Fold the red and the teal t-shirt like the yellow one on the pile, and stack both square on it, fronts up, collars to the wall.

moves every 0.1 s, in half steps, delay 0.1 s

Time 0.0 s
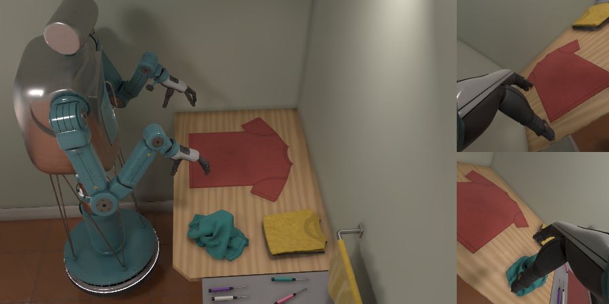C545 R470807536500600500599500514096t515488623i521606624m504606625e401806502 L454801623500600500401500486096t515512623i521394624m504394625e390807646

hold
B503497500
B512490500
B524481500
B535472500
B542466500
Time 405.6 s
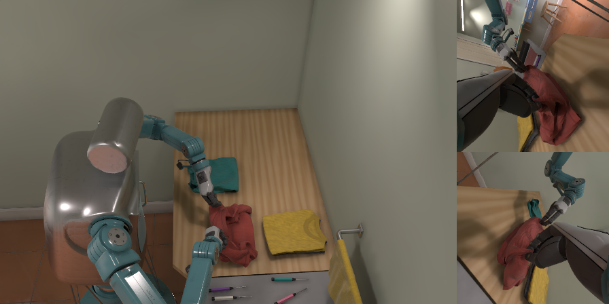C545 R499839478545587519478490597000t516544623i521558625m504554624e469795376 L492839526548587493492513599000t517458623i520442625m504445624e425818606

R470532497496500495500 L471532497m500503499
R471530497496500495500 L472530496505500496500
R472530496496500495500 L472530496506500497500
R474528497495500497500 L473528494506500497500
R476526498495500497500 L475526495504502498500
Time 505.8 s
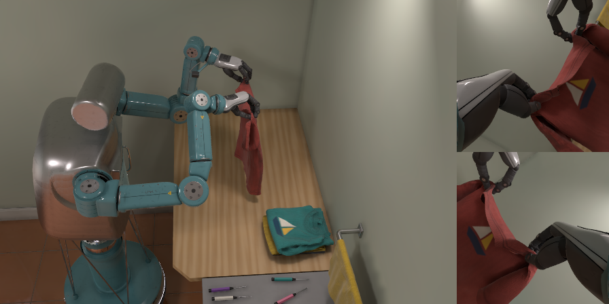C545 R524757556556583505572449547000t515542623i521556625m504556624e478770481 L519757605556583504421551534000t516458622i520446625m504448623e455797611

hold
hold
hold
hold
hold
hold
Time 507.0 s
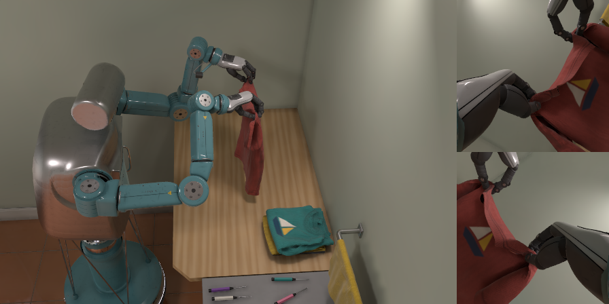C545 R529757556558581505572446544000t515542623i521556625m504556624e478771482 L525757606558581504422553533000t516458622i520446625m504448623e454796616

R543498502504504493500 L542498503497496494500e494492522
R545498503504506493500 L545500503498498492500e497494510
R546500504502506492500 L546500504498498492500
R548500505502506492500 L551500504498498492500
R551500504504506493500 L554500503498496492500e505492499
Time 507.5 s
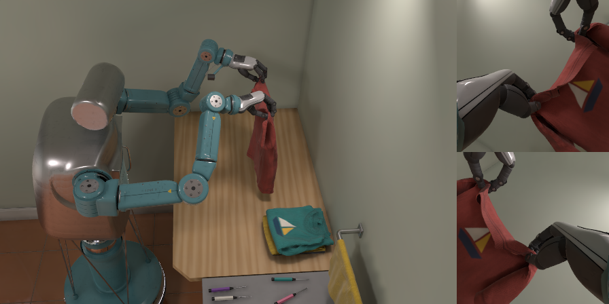C545 R541757557563578504570441540000t515542623i521556625m504556624e478770484 L536757606562578504424558530000t516458622i520446625m504448623e454794618

R552500502505506491500 L554500503496496491500e502488508
R552502502505506491500 L553500505497496489500e502488504
R551502504504504489500 L553500505498496487500e504492493
R552504502505504487500 L553504500498496487500e505494496
R552506502505504487500 L554506503496496486500e503492502
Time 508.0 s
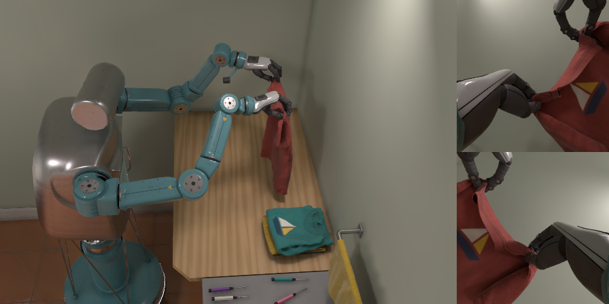C545 R554757558569572504567434534000t515542623i521556625m504556624e477770488 L551757607569573504429565526000t516458622i520446625m504448623e455791618

R551506504505502487500 L553506505496496486500e504492498
R548504505505502487500 L549504503497496485500e505492491
R547508502505504487500e496492519 L548506500496498486500e504492493
R545508503504504489500e496484519 L545508503496498486500e503486499
R545508503504502489500e494482522 L544510504497496489500e503484502
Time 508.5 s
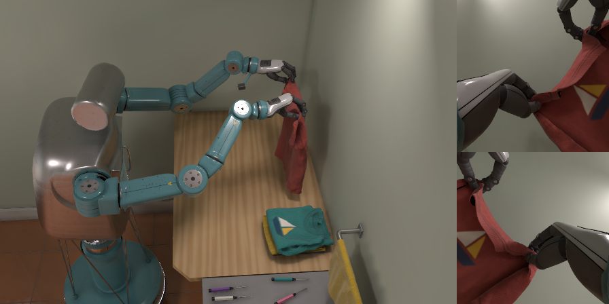C545 R568758559577564505560426529000t515542623i521556625m504556625e476769493 L565758608576564504436574521000t516458622i520446625m504448623e456788617

R539506504504502489500e492482526 L539508504497496489500e504480500
R536510502503502490500e490484529 L537508503497498489500e506482494
R533508503503502490500e487482534 L534506501497498489500
R530506501504502493500e484484539 L530508501498498492500
L518504501
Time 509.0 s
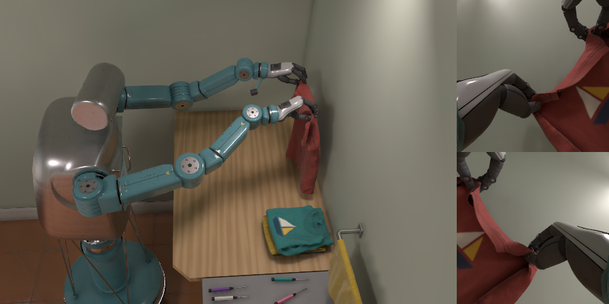C545 R578760559582557505554420525000t515542623i521556625m504556625e473764502 L575760609582557505443580518000t516458622i520446625m504448623e458783615

R504502500 L504502500
R494510499499500502500 L494510499502500501500
R489520499498500503500e509504475 L489520499501500505500
R487526499496498507500e512498468 L487526499502502508500
R485526498496498507500e511496469 L484524500502502508500
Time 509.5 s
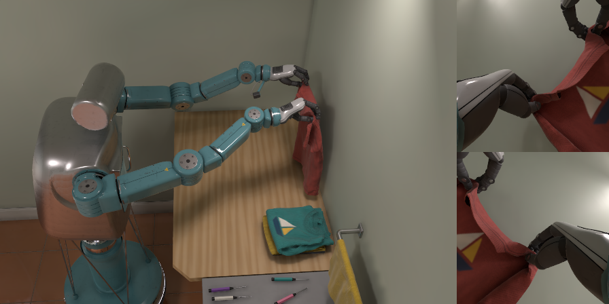C545 R578763559582558505555420525000t515542623i521556625m504556625e474764499 L575763609581558505442580518000t516458622i520446625m504448623e457786615

R482524499497498510500 L482526499504502509500
R480520498497498510500 L479520500504504509500
R478518499496496511500 L478518499503504511500
R476514498495496513500 L476514498502504513500
R473512498495496513500 L473512498504504514500
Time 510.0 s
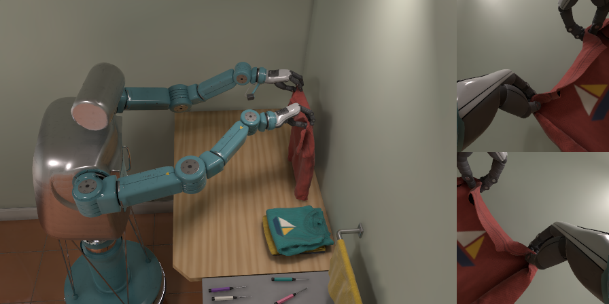C545 R573769559576565505561426530000t515542623i521556625m504556625e476765491 L570769608576565505436574522000t516458622i520446625m504448623e455790619

R471510497495496513500 L470512499504504514500
R471512497495496513500 L471512497503504515500
R471512497495496513500 L473512498503504515500
R473514498496496516500 L473512498503504515500
R472514500496496516500 L472516500503504515500
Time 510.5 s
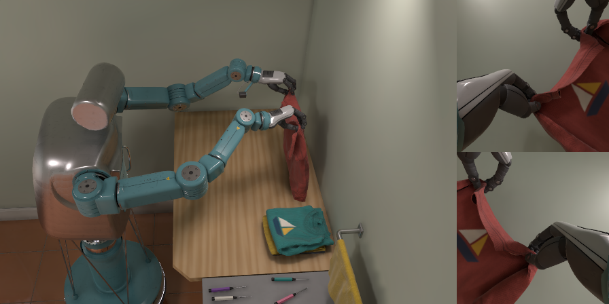C545 R565772558568573504568435535000t515542623i521556625m504556625e477764486 L562772608567574504428564527000t516458622i520446625m504448623e453791623

R473514498496494516500 L473516498503506515500
R474516497496494516500e502490485 L473516498503506515500
R476516498496494516500 L474516497502506517500
R475518499496494516500 L475518499503506518500
R475520499495494518500 L475518499503506518500
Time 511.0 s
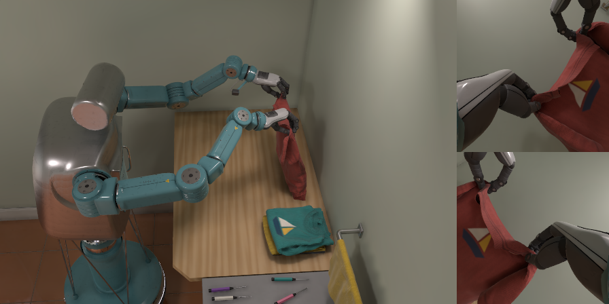C545 R558777558557582504574447541000t515542623i521556625m504556624e477762482 L554777607556583503421553531000t516458622i520446625m504448623e451791626

R473520498495494518500 L474518497503506515500
R473518498496494516500 L473520498503506515500
R471520497496494516500 L473522498503508518500
R471524497494492515500 L472522500502508517500
R471526497494492515500 L471522497503508515500
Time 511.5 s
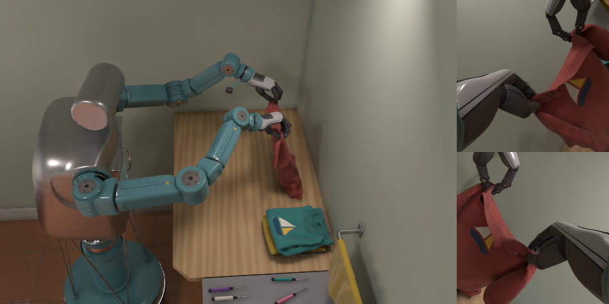C545 R550782558544590503579460547000t515542623i521556625m504556624e478763480 L547783607544590502416539538000t516458622i520446625m504448623e450791628

R470526499495490513500 L469526498504508514500
R469526498496490511500 L469526498502510513500
R469526498498490512500 L469528498500512512500
R469528498498490512500t502516493 L469528498503510511500
R469528498497490510500e501504482 L468528500503510511500
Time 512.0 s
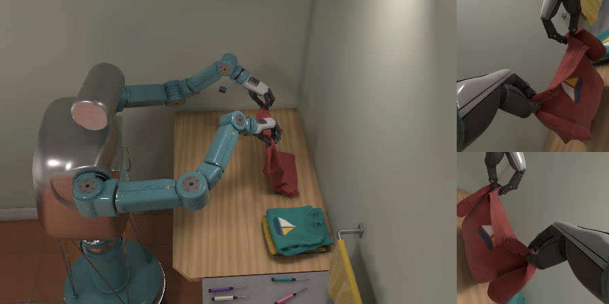C545 R542790557533594503578471556000t515542623i521556625m504556624e478766476 L539790606533594501416529546000t516458622i520446625m504448623e447794631

R470528497497490510500 L469530498503510511500
R469528498497490510500m500495498 L470530499501510510500
R469530498497490510500 L470528499501510510500
R470528499497492510500 L470528499501510510500
R471528497497492510500 L471528497503508511500t502485494
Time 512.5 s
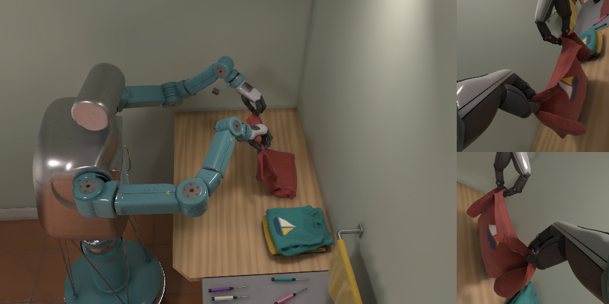C545 R533797557525597503575479563000t515542623i521556625m504556624e478768472 L530797606525597500418521554000t516458622i520446625m504448623e444798634

R473528498497492510500 L471528497501508510500
R474528497497492510500 L473526498502508508500
R475526499498492508500 L475526499502508508500
R475526499498494508500 L476526498502506508500
R478524499496494507500 L476524498500506507500
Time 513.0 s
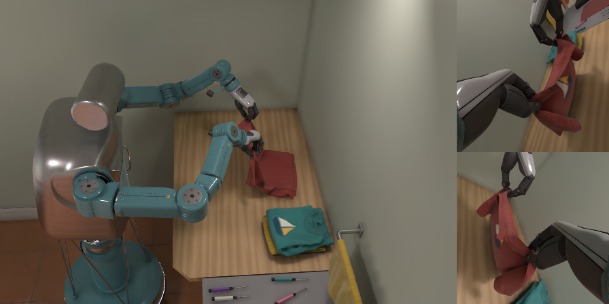C545 R526804556517598502571486569000t515542623i521556625m504556624e478771469 L523804606518598501421514560000t515458622i520446625m504448623e441801636

R480520498497494505500 L479522500500506507500
R487512499498496503500 L488512500
hold
hold
L500500500
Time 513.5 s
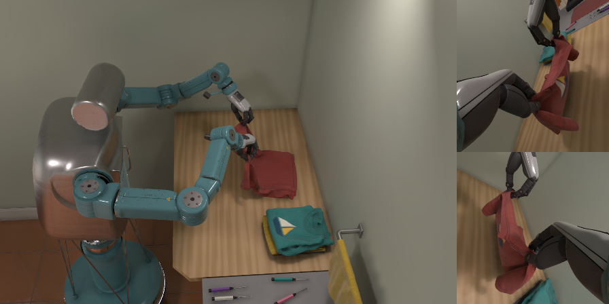C545 R522808556514599500569490571000t515542623i521556625m504556624e478772469 L519808605514599501422510562000t515458622i520446625m504448623e439803637

R500500500
hold
hold
R498500499 L498500499
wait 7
R494508499502498501500 L494506499
R487514499501498503500 L488514498502502501500
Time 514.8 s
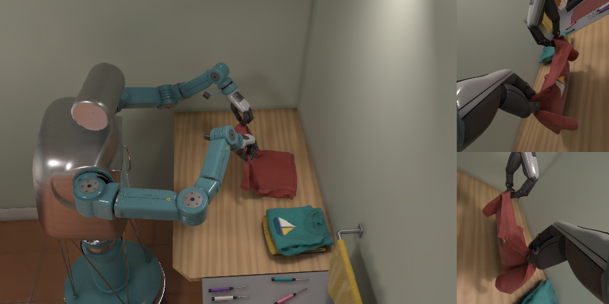C545 R522808556514599501569490571000t515542623i521556625m504556624e478773468 L519808605514599501422510562000t515458622i520446625m504448623e439803637

R484520500 L484518500501504503500
R481520501499498502500 L482520499
R480522498499496502500 L479522500500502504500
R479522497500496504500 L479522500500502504500
R478524499500496504500e498506492 L479524500501504503500
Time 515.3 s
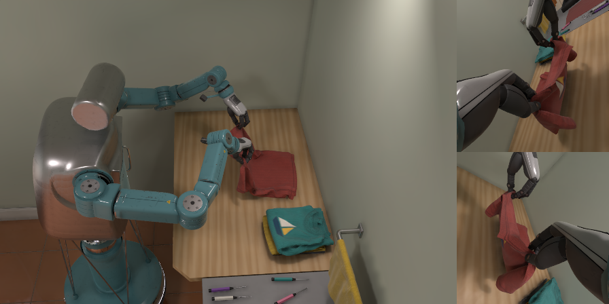C545 R517813555512599501568491573000t515542623i521556625m504556624e478776466 L514813605511599501424508564000t515458622i520446625m504448623e435806639

R477524500500496504500 L478524499501504503500
R476526498 L475526499500504504500
R474528497500496504500 L473528498500504504500
R473528498500496504500 L473528498500504504500
R472526500500496504500 L471528497500504504500
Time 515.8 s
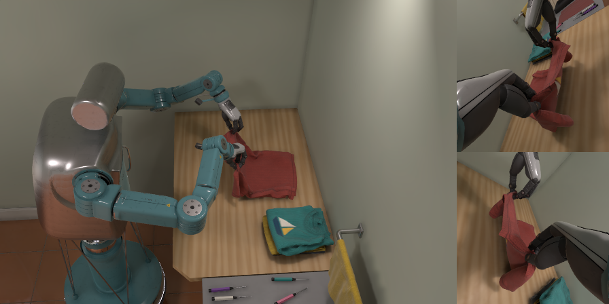C545 R511820555508600501566494575000t515542623i521556625m504555624e477779464 L508820604508600501426506567000t515458622i520446625m504448623e429810641

R471528497498496503500 L470528499500504504500
R470530497498496503500 L470528499500504504500
R469530498500496504500 L470528497500504504500
R469528498500496504500 L469528498500504504500
R469528498500498504500 L468528500
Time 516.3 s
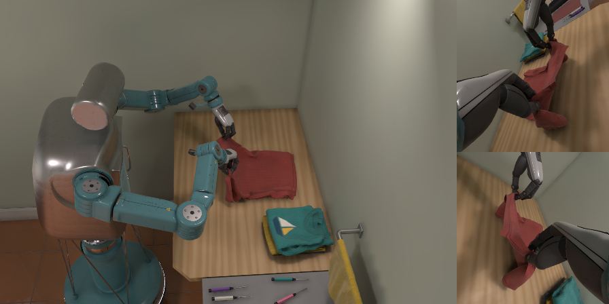C545 R503828555505600501563496577000t515542623i521556625m504555624e476784463 L500827604505600500428503569000t515458622i520446625m504448623e422814643

R466528499500500504500 L466528499501500503500
R466528499 L467530497500498504500
R467528497499502502500e498512496 L467528497
R467530497501504503500 L467528497501498503500
R466526499501504503500 L466526499501496503500
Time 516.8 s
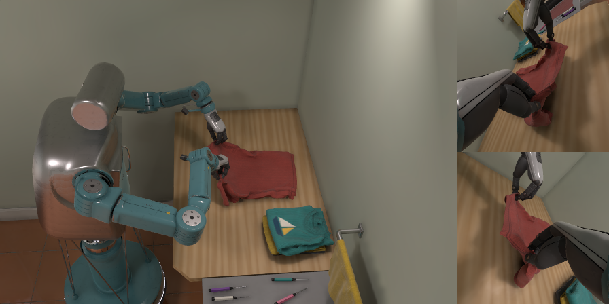C545 R494835554502600500564498577000t515541623i521556625m504555624e475788461 L491835603502600500428501569000t515458622i520446625m504448623e414818645

R464526498 L466526499
R464526498499504502500 L466526499499496502500
R467524497499504502500 L466526499499496502500
R467524497501504503500 L467524497499494502500
R467522497499506502500 L467522497499494502500
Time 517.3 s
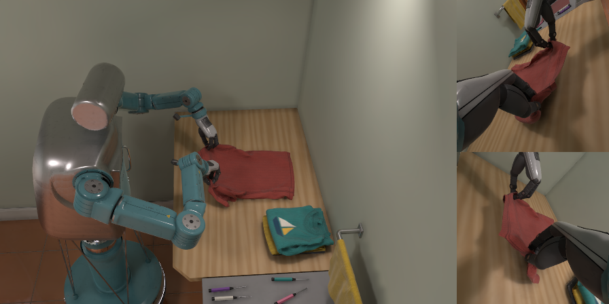C545 R485842554501600501566499575000t515541623i521556625m504555624e473793461 L482842603501600500425501566000t515458622i520446625m504448623e404820647

R466522499499508502500 L467522497499494502500
R468520500500508500500 L466520499502494501500
R469520498500506500500 L469520498502492501500
R473518498500506500500e496512507 L474518497500492500500
R478518499500508500500 L478518499500492500500
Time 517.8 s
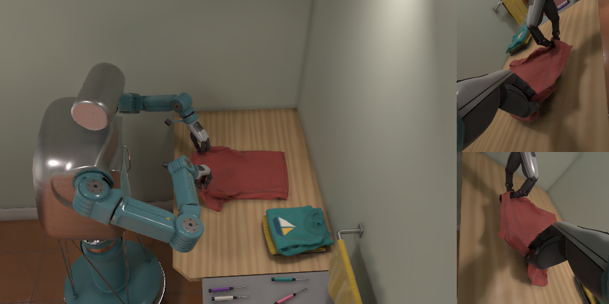C545 R477847553500600500571500571000t515541623i521556625m504555624e472799463 L474847602500600500421500561000t515458622i520446625m504448623e394821648

R484518500500508500500 L483518502500492500500
R485518498500508500500 L487516499500492500500
R488516500500508500500 L489516499500492500500
R491514499500508500500 L491514499500492500500
R496508500500506500500 L496508500
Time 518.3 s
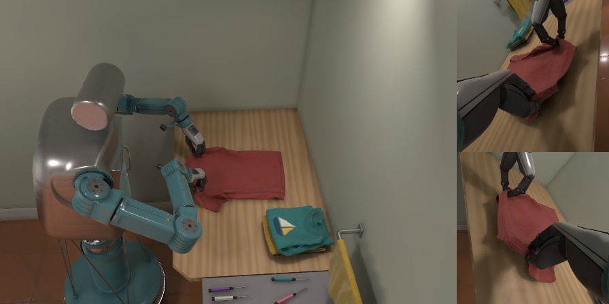C545 R473852553500600501576500565000t515541623i521556625m504555624e470802465 L470851602500600500417500555000t515458622i520446625m504448623e389823647

L498504499
hold
hold
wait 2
R500506500 L497504501500498500500
R498510499500502500500 L497510501500496500500
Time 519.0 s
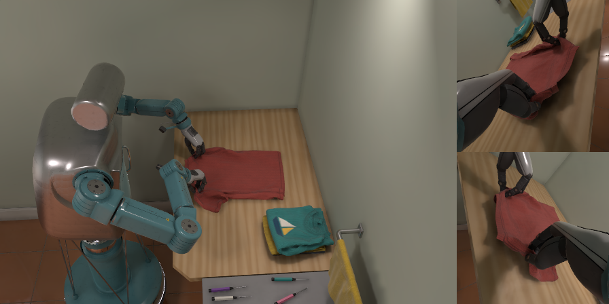C545 R472853553500600501577499564000t515541623i521556625m504555624e470803465 L469853602500600500416500554000t515458622i520446625m504448623e388823647

R497514498499504502500 L497514501500496500500
R498516499497504501500 L498516499500496500500
R498516499498504499500 L498516499
R498512499 L497512501500498500500
R498508499500502500500 L499506502500498500500
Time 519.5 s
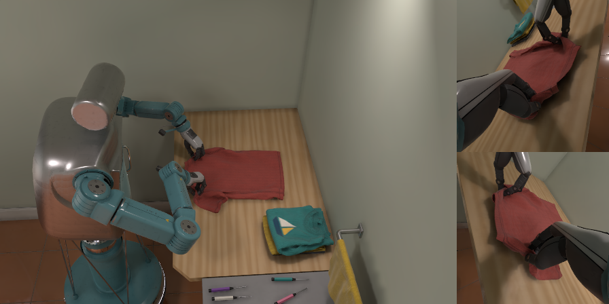C545 R472856553500600500579500561000t515541623i521556625m504555624e469805466 L469856602500600500414500551000t515458622i520446625m504448623e386824646

L500502500
hold
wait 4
R500498500 L497502501
R498498499t502512496i499490497m500497499 Lt501489496i500510496m501501500
R497498498t501499499i500500499m500504500 L496500502t500502500i501499499m500493501
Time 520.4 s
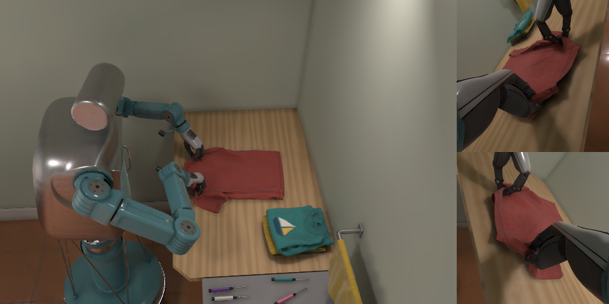C545 R472856553500600500579500561000t515541623i521556625m504556624e469806466 L468857602500600500414500551000t515458623i521446625m504448623e385824646

R495500497502500501500t500494501i500503500m500504501 L495500504t500506502i501496500m500494502
R495500497t500487501i500510500m500510501 L494500503t499513502i500490500m500488501
R495498497t500490502i500506501m500504501 L495496501t500509502i500494501m500495501
R495488497t500490501i500508501m500507500 L495484504t500510500i500492500m500492500
R494478494t500497500i500502500m500502500 L494470506t500502500i500498500m500499500
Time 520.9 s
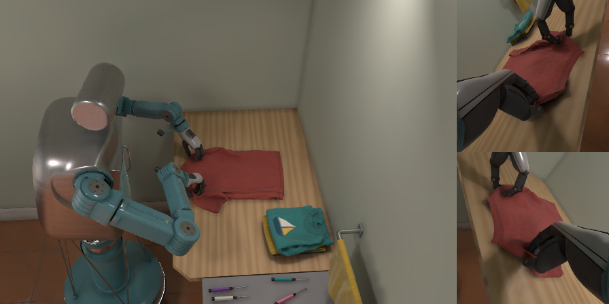C545 R470856552500600501579500561019t515530624i521564626m504564625e468806465 L467855603500600500414500551017t515469625i521437625m504437625e384823647

R497470494t500493500i500506500m500507500e510482499 L494464506499502502500t500506500i500494500m500494500
R497468494t500499500i500501500m500501500e511478497 L496466507499504502500t500509500i500491500m500491500
R502470492500496500500t500494500i500506500m500506500 L503470511500510500500
R508470491500490500500t500494500i500506500m500505500 L506472513500514500500t500501500i500499500m500499500
R517472487500488500500 L516472516500518500500t500502500i500498500m500498500
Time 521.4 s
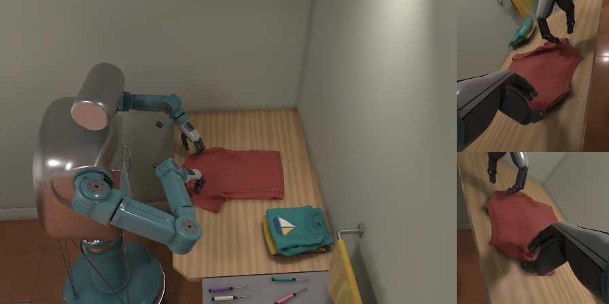C545 R470848550500600501577500563033t515523624i521571625m504571625e470801462 L467847605500600500417500556036t515478624i521428625m504428625e387818651

R528470484500486500500t500499500i500501500m500501500 L523474520500520500500t500502500
R538472482498484499500t500499500i500501500m500502500 L529476521500520500500
R543472481500482500500 L534478522500520500500i500498500
R546476480500484500500 L539480520500522500500m500499500
R548480481500484500500t500499500i500501500 L542484519500522500500
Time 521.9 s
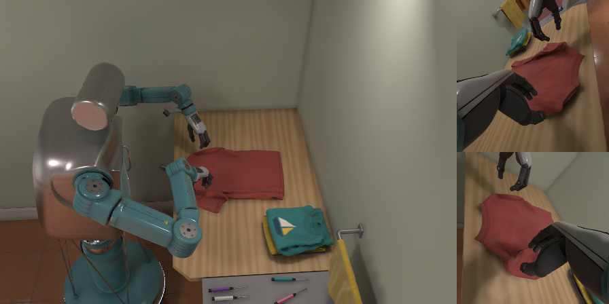C545 R480840545500600500568500574038t515521624i521573626m504574625e472793454 L475841611500600500429500571039t515480624i521426625m504426625e396814654

R542488483500484500500 L539488516500522500500
R537494484500484500500 L538492515500522500500
R530498485500482500500 L536496509500520500500
R527500485500482500500 L533500507500520500500
R523502488500484500500 L529502505500520500500
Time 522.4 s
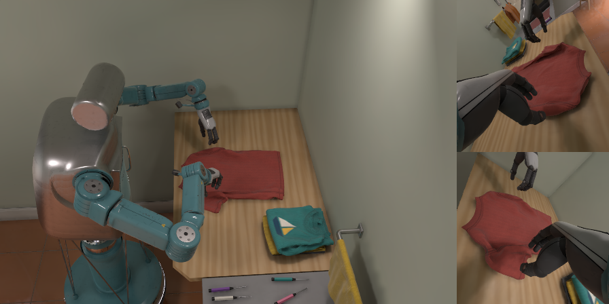C545 R489839541500600500555500583039t515520624i521574626m504574625e471788448 L484839614500600500444500583039t515480624i521426625m504426625e408813651

R520502489500486500500 L529502505500520500500
R518504489500486500500e501486491 L529504505500518500500
R518504489500486500500 L528504504500518500500
R517506491500488500500 L523506504500516500500
R513506494500488500500 L523506504501514498500
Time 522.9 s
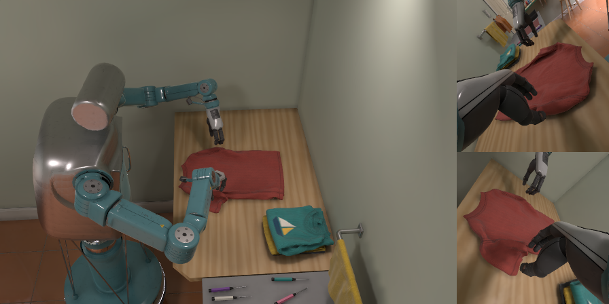C545 R494840538500600500544500590039t515520624i521574626m504574625e471786445 L492840615499600499459500591039t515480624i521426625m504426625e418812648

R510508494500490500500 L521508503501514498500
R507508495500490500500 L518508501500512500500
L511504501500508500500
R503502499 L504502500
R500500500
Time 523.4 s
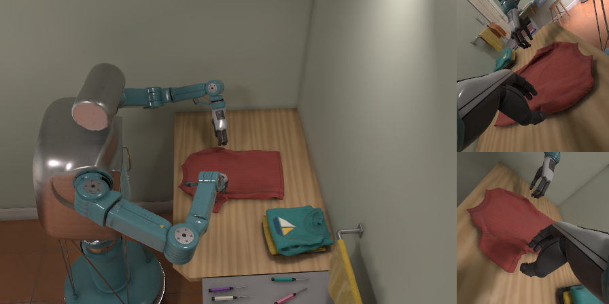C545 R496841537500600500538500592039t515520624i521574626m504574625e470786445 L495841616500600500467500594039t515480624i521426625m504426625e423811646

hold
hold
R498500499500496500500 L495506501500502500500i500501500m500501500
R498502496500492500500m500499500 L490512501500504500500t500499500i500502500m500502500
R499506495500488500500 L488516500500506500500t500495500m500501500
R499510495500486500500i500499500 L489518499500506500500t500498500m500502500
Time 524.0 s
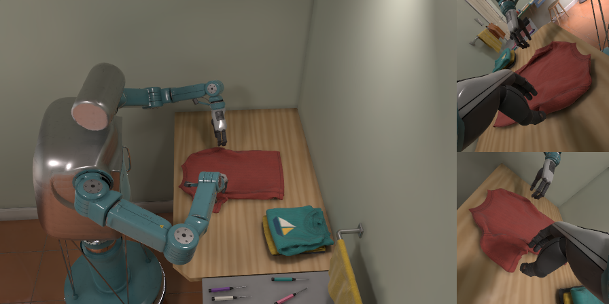C545 R495841537500600500535500594039t515520624i521574626m504574625e470786444 L494843616500600500469500595038t515480624i521427625m504427625e422812646

R499514495500484500500 L487522499500508500500t500496500i500502500
R499518495500484500500t500501500 L487524499500510500500t501491498i499506499m500504499
R497522494500484500500 L491526499500510500500t500501500i499500500m501500500
R499526495500484500500i500499500 L494526499502508501500t500494499i500504500m500502500
R498528496499482502500m500499500 L494526499502506501500t499503501i500499501
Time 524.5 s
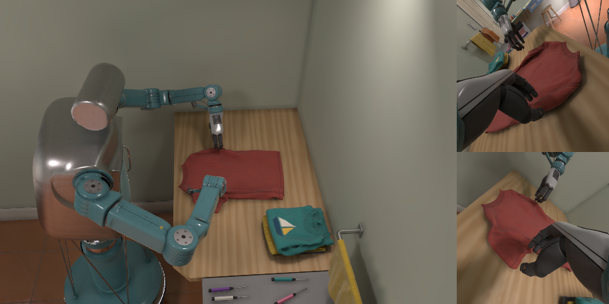C545 R495846536500600500521500598038t515521624i521573625m504573625e470788444 L491849616500600500476500597029t515474624i521430625m504429625e420814645

R497528498499484502500 L496526500t500496500i500503500
R497530498500490500500 L498524499t500503500i500499500
R499534497 L498522499t500503500
R499536497500498500500 L498520499
R498532499e500508504 L498518499
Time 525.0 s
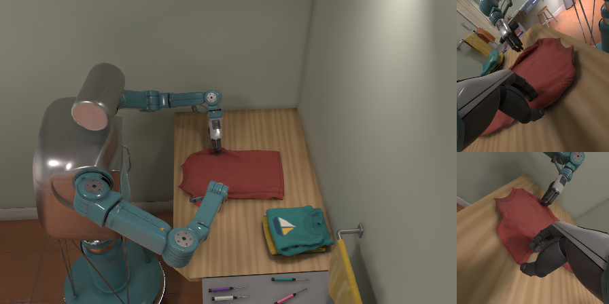C545 R494854535500600500512500599037t515521624i521572625m504572625e469792445 L490855616500600501478499598029t515475624i521431625m504431625e419815644

R498520499 L500512500
L500504500
hold
R500500500
hold
R500502500
L500502500
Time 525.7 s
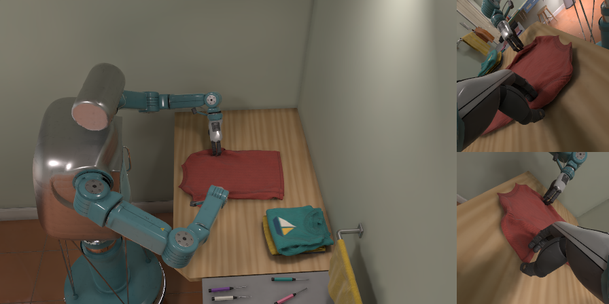C545 R494858535500600500511500599037t515521624i521572625m504572625e469792446 L490857615500600501478499598030t515476624i521431625m504431625e419816644

R500504500 L500504500
R500504500 L500506500
R500504500
R500504500
L500504500m500499501
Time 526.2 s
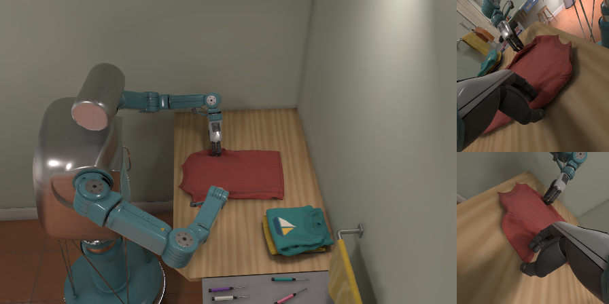C545 R494858535500600500511500599037t515521624i521572625m504572625e469793446 L490858615500600500478499598030t515476624i521431625m504431625e419816644

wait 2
L500504500500500500500
Li501500501
hold
Lm500498501
Li500499500
Rt500503500i500498500m500498500 L500504500t500498501i500501500m500501501
R500504500t501504500i500497500m500499500 Lt500497500i500504499m500501500
Rt500502500i500498500m500498500 L501504498t501492498i499508498m500503499
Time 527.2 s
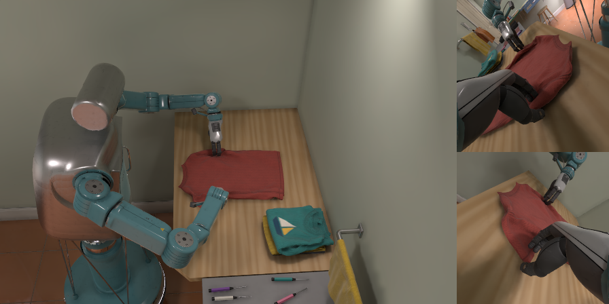C545 R494859535500600500511500599034t515523624i521571625m504571625e469793446 L490858615500600500478500598028t515475625i521432626m504432625e419816644

Rt500505499i500496499m500498500 Lt500499500i500501500m500501500
Rt501510498i500493498m500496499 Lt500499500i500500501m500502500
Rt500499500i500499500m500500501 Lt500497500i500501500
R501504498t500504499i500497500m500499500 L500504500t501488497i500507498m500503499
R501502498t501509498i500494499m500497500 Lt501484496i499510497m500505499
